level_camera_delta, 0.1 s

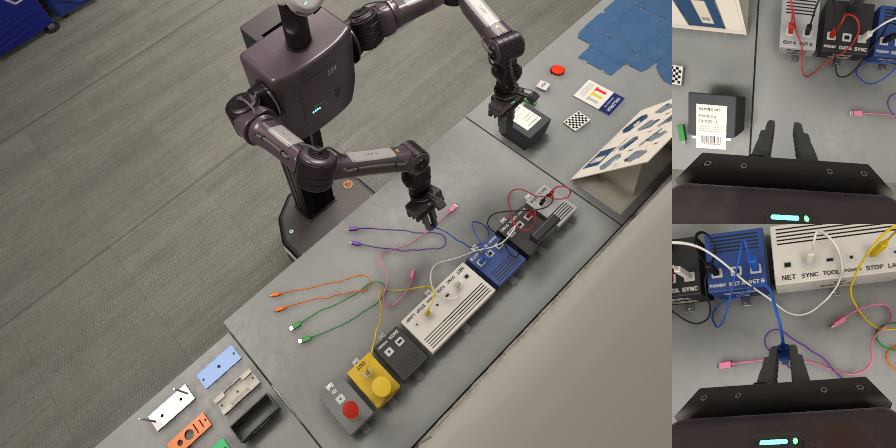R 162 1314 664, 25 93 -29, -76 0 -65, 15. L 418 1225 957, 17 97 -19, -75 0 -67, 26. Base. Camera 1438, -9 88 46, 99 10 0

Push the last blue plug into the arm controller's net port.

R528489456480500482485 L500500500 B500500500
